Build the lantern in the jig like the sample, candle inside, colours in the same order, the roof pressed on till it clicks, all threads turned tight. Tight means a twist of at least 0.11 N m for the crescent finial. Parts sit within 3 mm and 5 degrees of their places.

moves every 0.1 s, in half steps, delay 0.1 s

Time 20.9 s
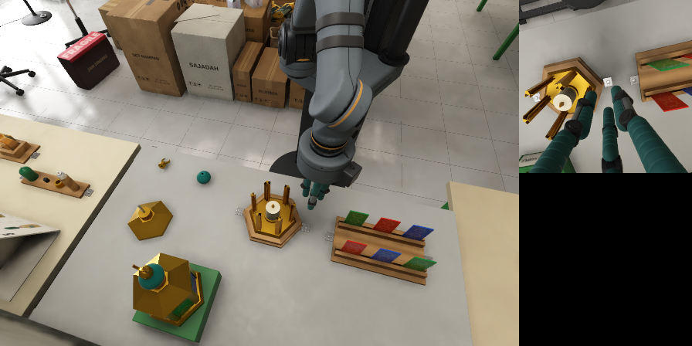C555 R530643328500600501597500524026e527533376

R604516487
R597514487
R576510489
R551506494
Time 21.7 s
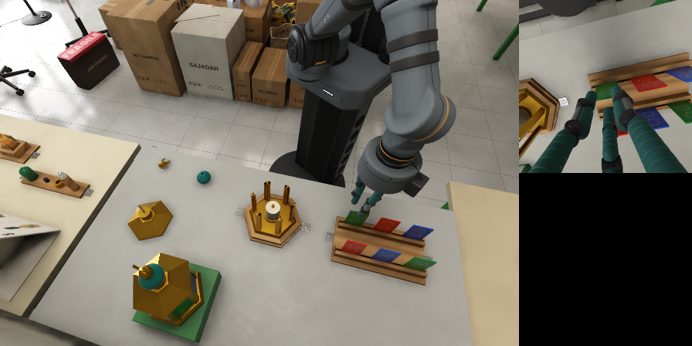C555 R558647325500600500597500524026e545536369

R500500500
R500504500
R499514497
R501528496
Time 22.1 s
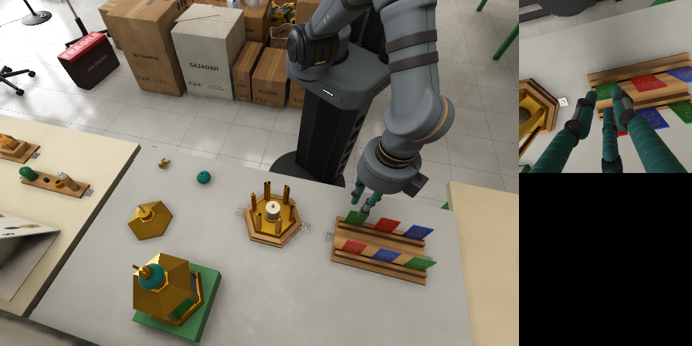C555 R558648325500600500597499524026e545536369

R499540494
R499540497
R501530498
R500518500499500502474
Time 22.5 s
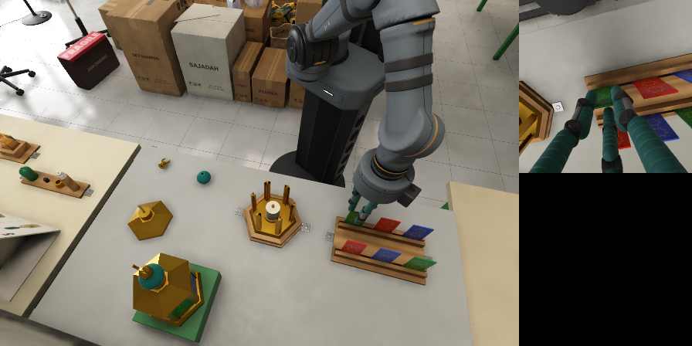C555 R558656324500600501597499524026e546540365

hold
R500502500
hold
hold
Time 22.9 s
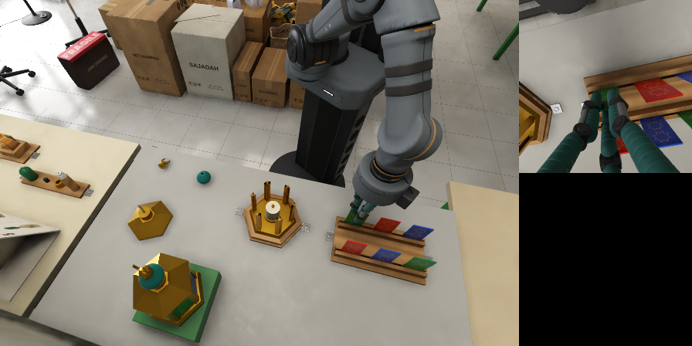C555 R558657324500600500597500524009e546541364

hold
hold
hold
R500486500
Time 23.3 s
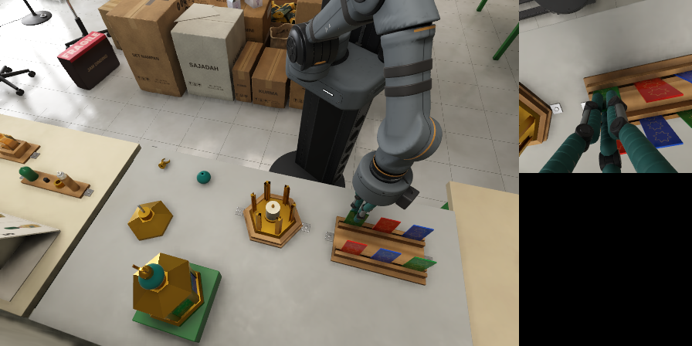C555 R558657324500600500597500524007e546541363

R500470500500498500500
R492450502500494500500
R480436501500488500500
R463442501501476498500
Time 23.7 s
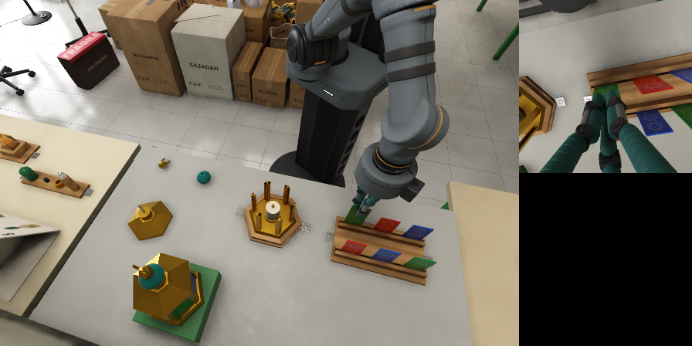C555 R557649324500600500596500528007e545538367

R450456499501468498500
R444468500500464500500
R442472499500462500500
R442472499502462501500
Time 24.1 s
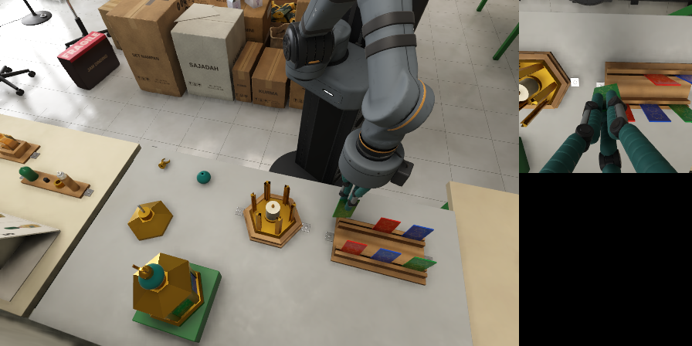C555 R546640324501600500586500550007e537534373

R441472501502462501500
R444474500500462500500
R444472500500462500500
R444472500499462502500
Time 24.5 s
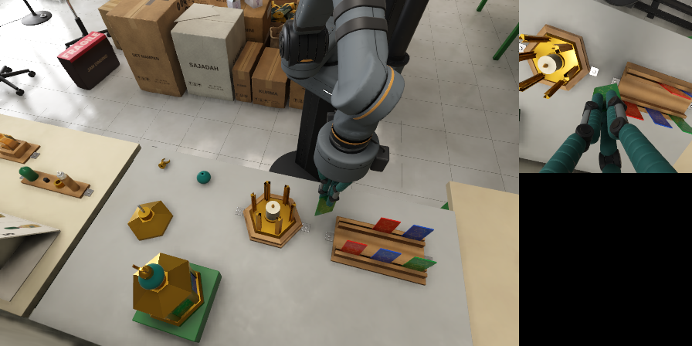C555 R533633324501600500568499573007e530533376

R442474499499462502500
R441472501500462500500
R444474500500464500500
R448484501500466500500
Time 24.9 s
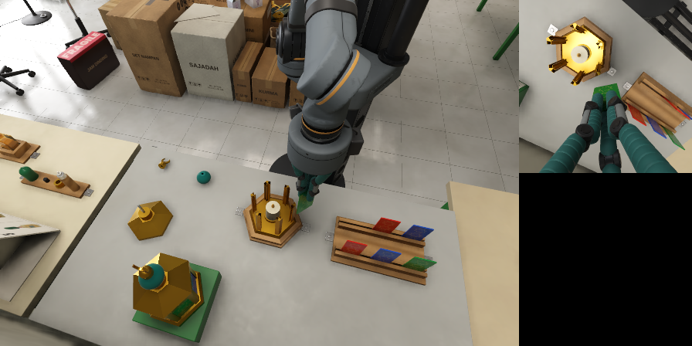C555 R520627324501600500544500590007e523532379

R454498500502470501500
R472512498500482500500
R490520500
R500514500499498502500
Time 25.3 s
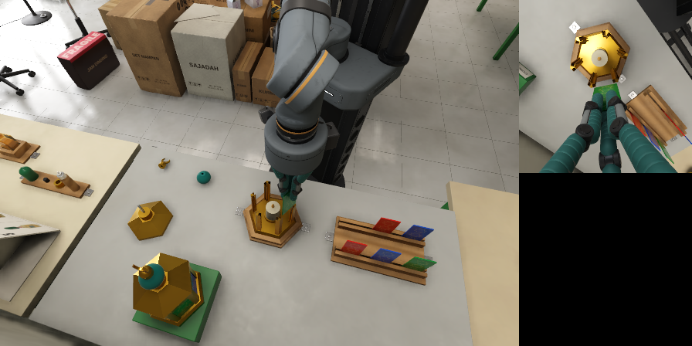C555 R512627324501600501528499596007e518533379

hold
hold
hold
R497506501
R496512499
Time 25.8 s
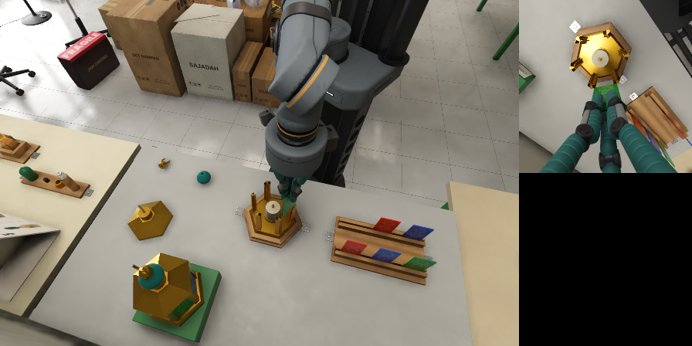C555 R512629324500600500527500596007e518533378

R497518501
R500524500
R500538500499502502500
R500552500
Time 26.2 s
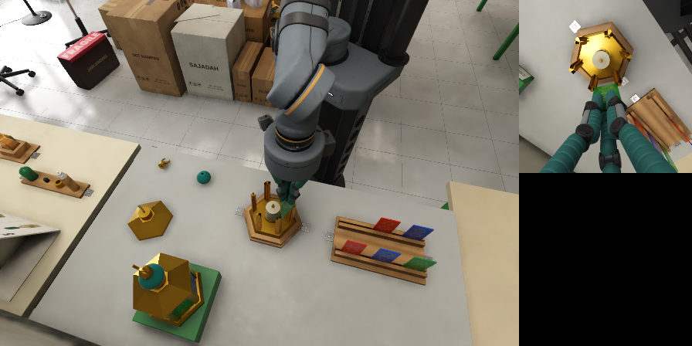C555 R511632324500600500527500596007e518534377

R498562499500500500500
R498564499
R500554500
R500542500
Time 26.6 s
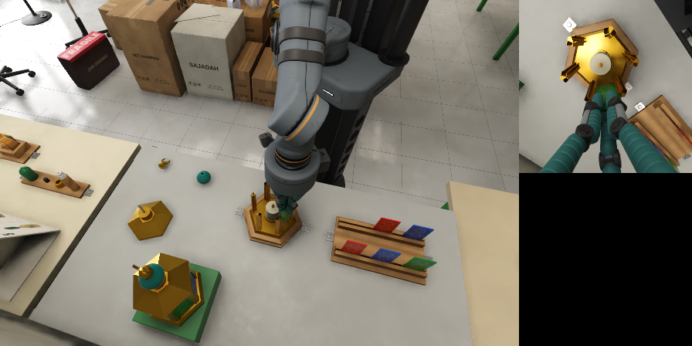C555 R511646324500600501528499596007e517539372

R499528502
R500518500
R500510500
hold
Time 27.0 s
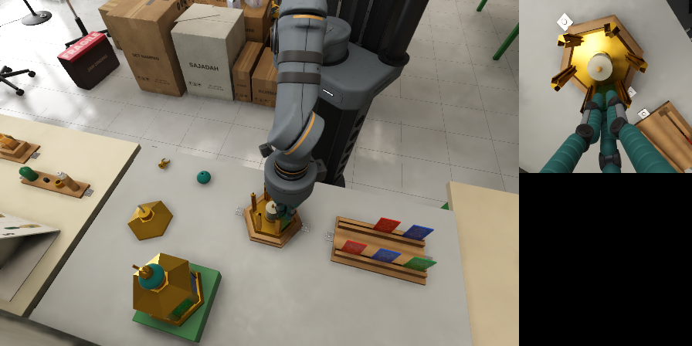C555 R511653324500600500527500596007e516541369

hold
hold
R500500500500500500511
hold
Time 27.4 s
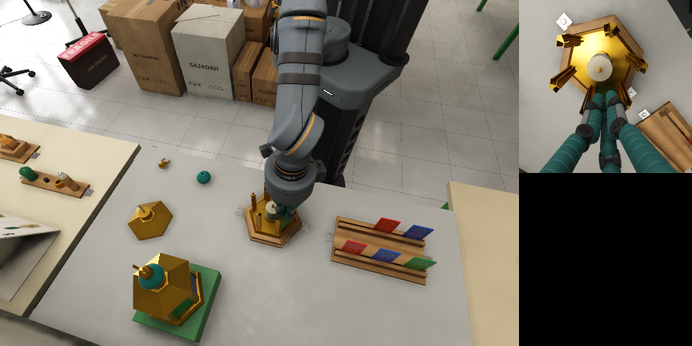C555 R511653324500600500528500596007e516541369

hold
hold
R500494500
R500482500
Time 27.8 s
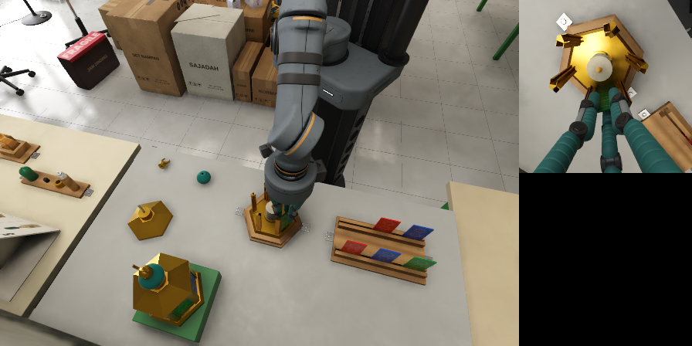C555 R511653324500600500528500596018e516541369

R500464500500502500500
R502446501500504500500
R513446495502512501508
R532468486502524501500
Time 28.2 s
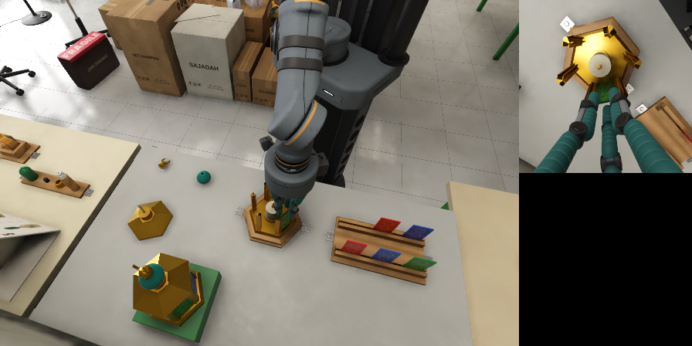C555 R511645324500600500529500596018e517538373

R546490479500532500500
R550504476501534498500
R549508478501536498500
R548508477500536500500
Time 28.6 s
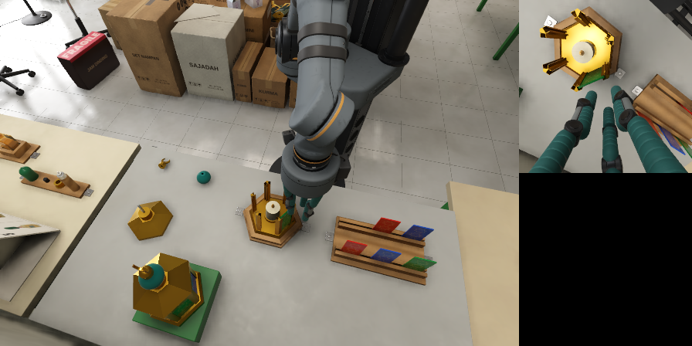C555 R520641320500600500549500587026e522537371

R550508476500534500500
R550508476500534500500
R548510477500536500500
R548508477500536500500
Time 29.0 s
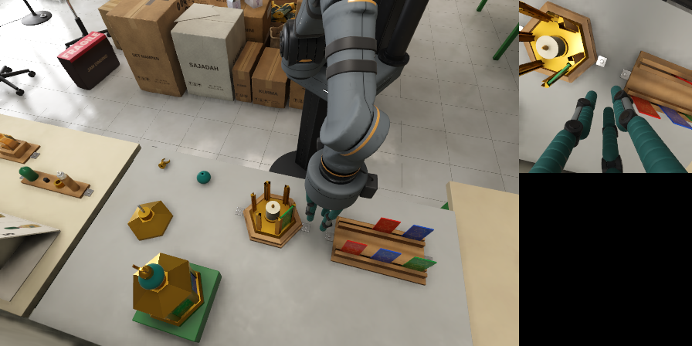C555 R531643315500600501571500570026e529540366

R550508476500534500500
R550508476498534499500
R550508476498534499500
R549508475500536500500
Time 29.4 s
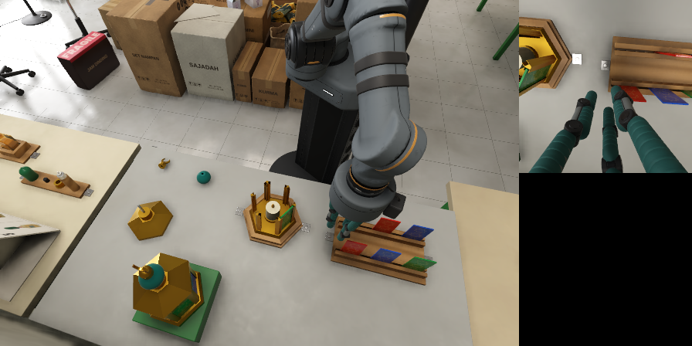C555 R542645310500600501587500549026e537543361

R542508478500532500500
R533506484498524499500
R521504490498514499500
hold
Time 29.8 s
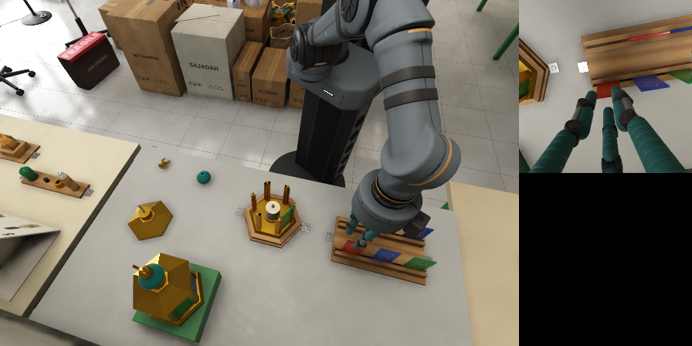C555 R551647305500600501596500526026e543546357

hold
hold
hold
R499508502
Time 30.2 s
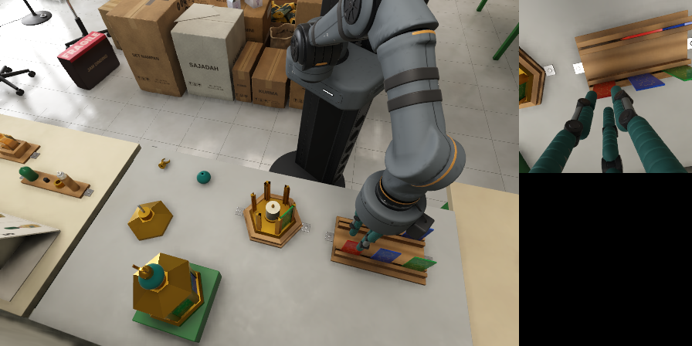C555 R552647305500600500597499524026e544546356

R497520501
R497534501
R498542499
R498536499
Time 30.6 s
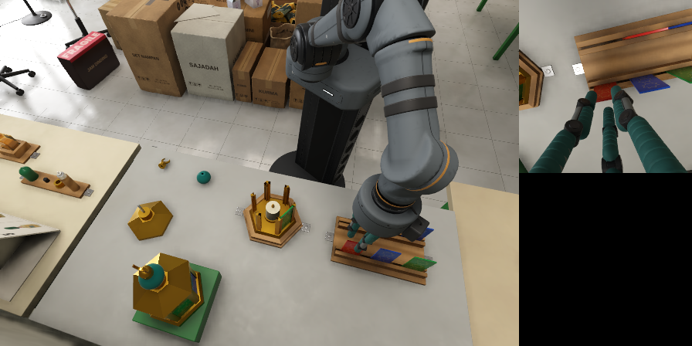C555 R552651305501600500597499525026e543548355

R500524500499500502474
R500512500
R500504500
R500502500
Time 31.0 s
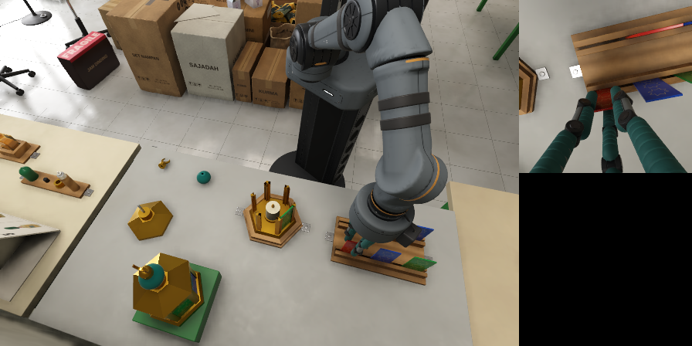C555 R552657305500600500597500525022e544550353

hold
hold
hold
hold
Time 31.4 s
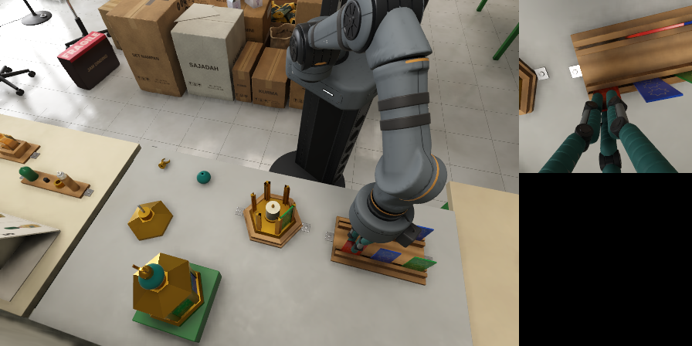C555 R552657305500600500597500525008e544550353

hold
R500488500
R499474502
R494452501
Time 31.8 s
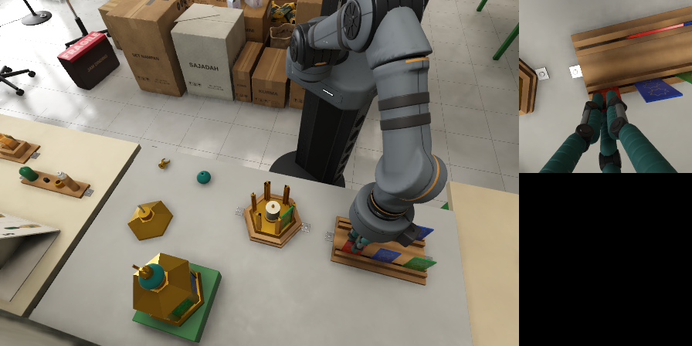C555 R552657305500600500597500525007e544550354

R485436504
R459434513
R432442524
R416450527501500498500
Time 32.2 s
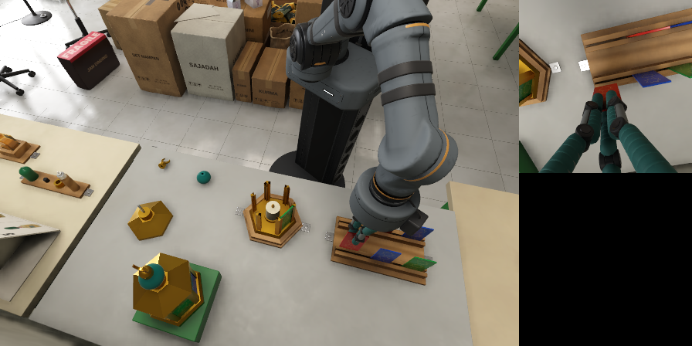C555 R548644306500600499597501525007e541543359

R413454527
R413454527
R415454528
R415454528
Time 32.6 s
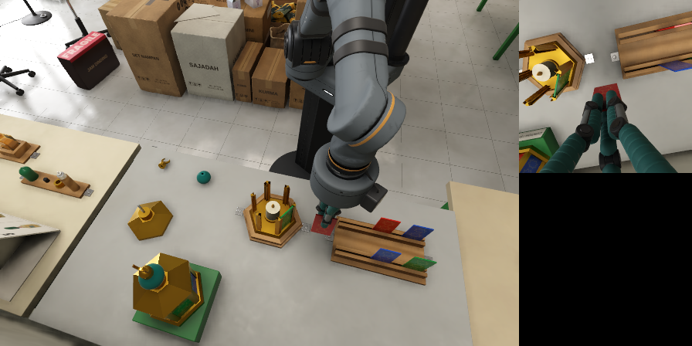C555 R529633312501600499597499525007e529537368

R413456527
R415462524
R421474523
R444500517
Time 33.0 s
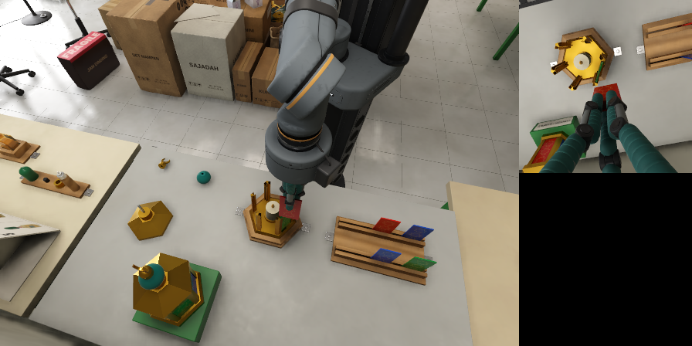C555 R509623318501600500597499525007e519534375

R468524512
R485532504
R497526501
R500514500
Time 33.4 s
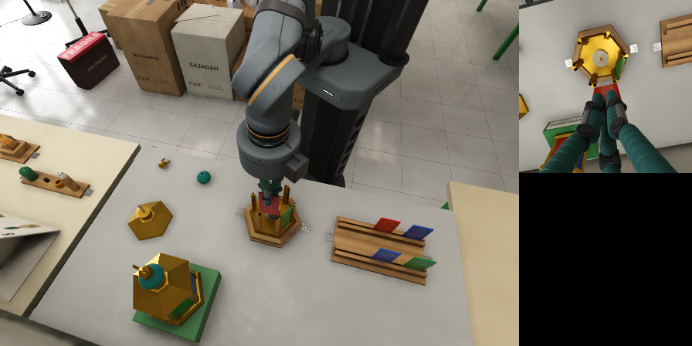C555 R501626321501600500597499525007e514535375

hold
hold
R500506500500502500500
R499514502
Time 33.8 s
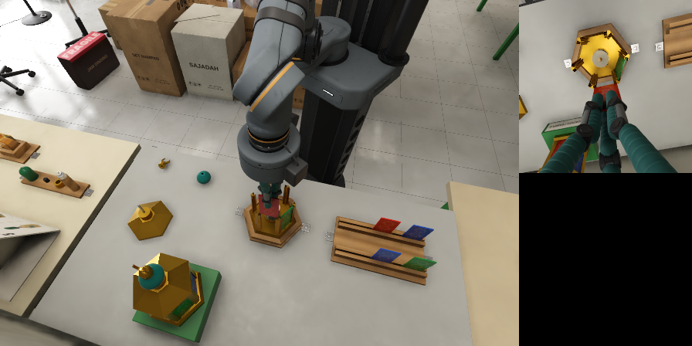C555 R501628321500600500597500524007e514535375

R499520502
R499524502
R500538500
R500552500
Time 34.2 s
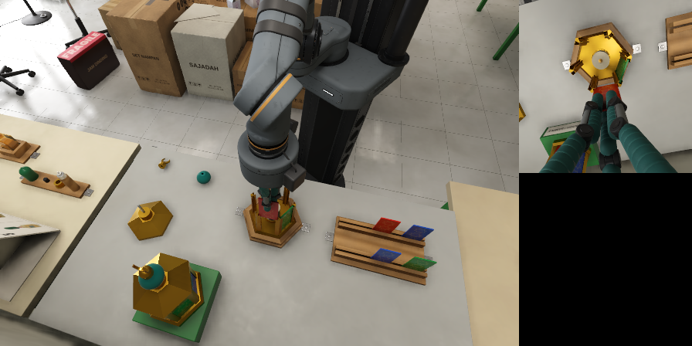C555 R500633321500600500597500524007e514536374

R498562499
R498564499
R500554500
R500542500
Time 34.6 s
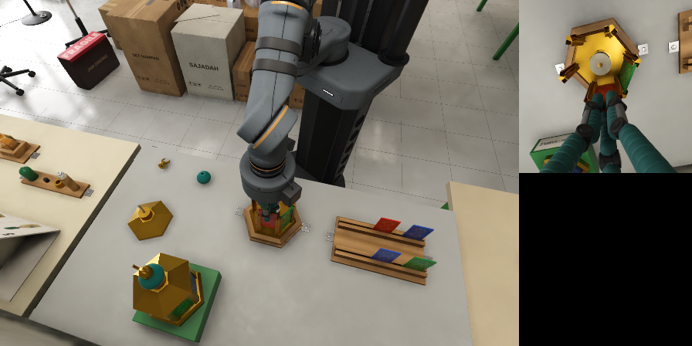C555 R500647321500600501597499524007e512540369

R500528500
R500518500
R500510500
hold
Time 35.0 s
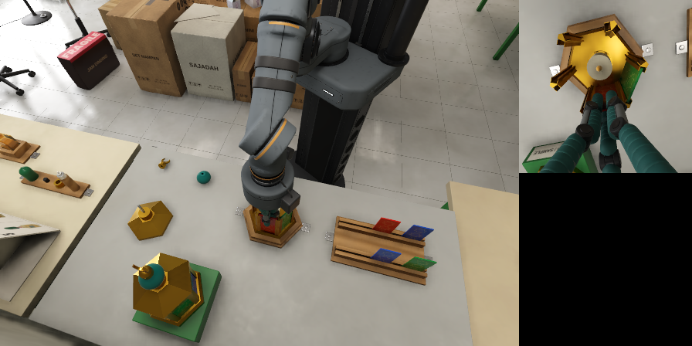C555 R500653321500600500597499524007e512543367

hold
R500500500500500500511
hold
hold
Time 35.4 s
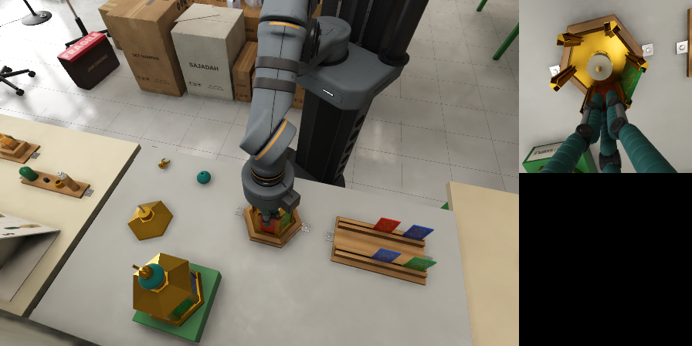C555 R500653321500600500597500524009e512543367

hold
hold
hold
R500494500
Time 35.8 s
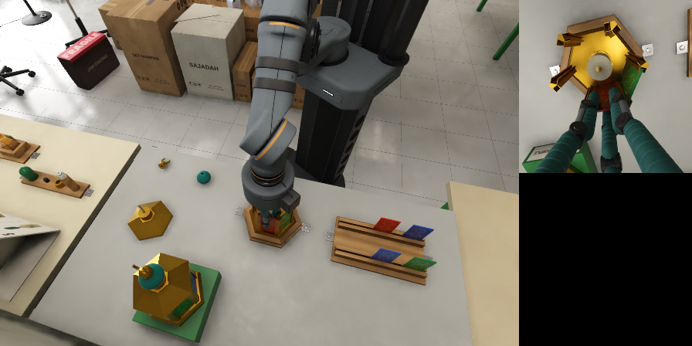C555 R500653321500600500597500524018e512543367

R499480502
R505460503500500500508
R512442504
R538446502
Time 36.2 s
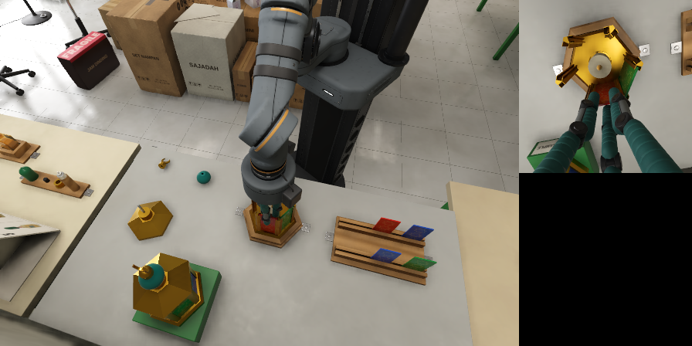C555 R501647321500600500597500524019e512541369

R573474500
R599498498
R608508495
R608510495
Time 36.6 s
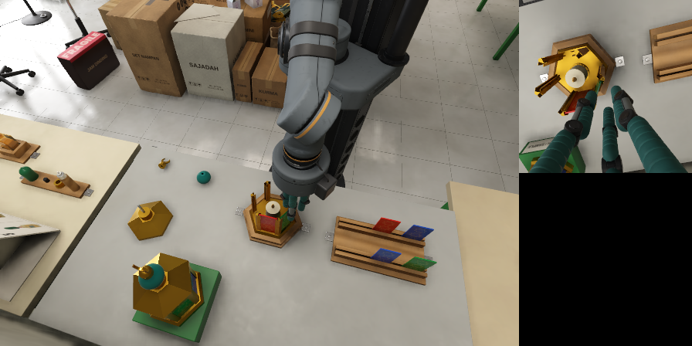C555 R518642321500600500597500524026e521536372

R608510495
R610510496
R610512496
R608512495
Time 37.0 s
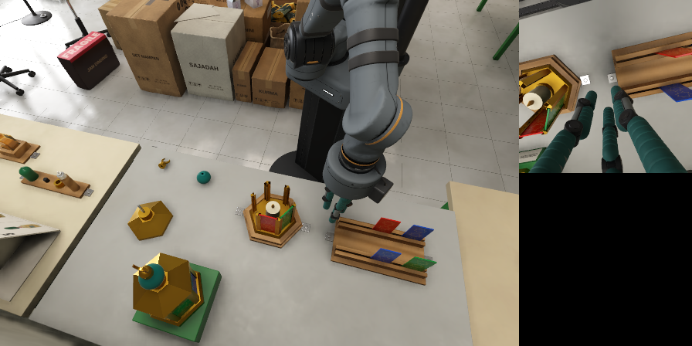C555 R542644320500600500597500524026e535536369

R608510495
R603510496
R594510497
R578508496
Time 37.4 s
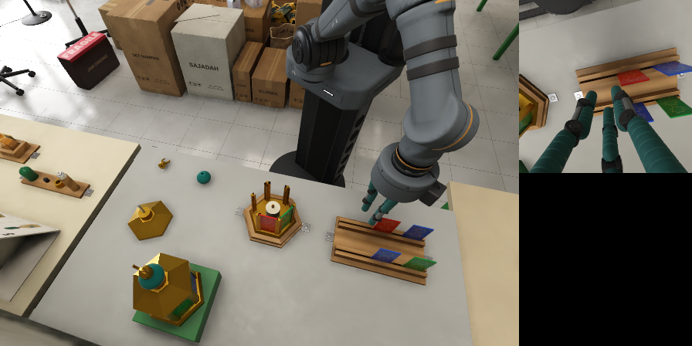C555 R565646319500600500597500524026e549538366

R553504498
R527502499
hold
R501500498
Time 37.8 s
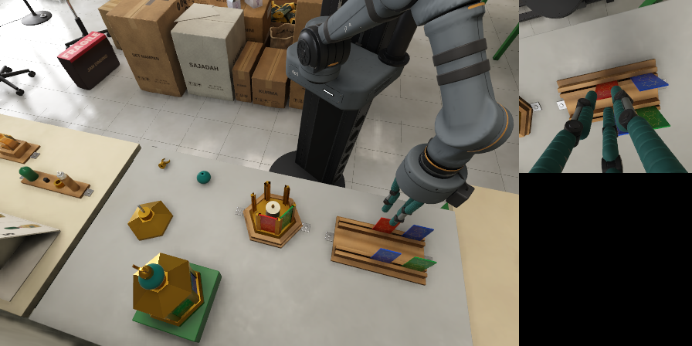C555 R576647319500600500597500524026e557540364

hold
R500500500
R500504500
R501512498
R499526497
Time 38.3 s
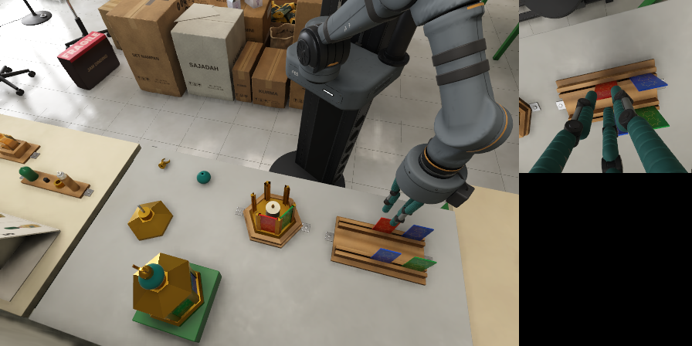C555 R576648319500600500597500524026e557540364

R499540497
R501540498
R501528498
R500516500500498500474
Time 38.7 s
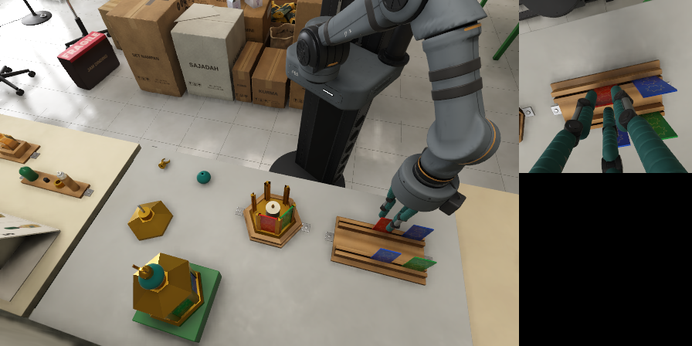C555 R576655318500600500597500524026e558543361

R500508500
hold
R500500500
hold
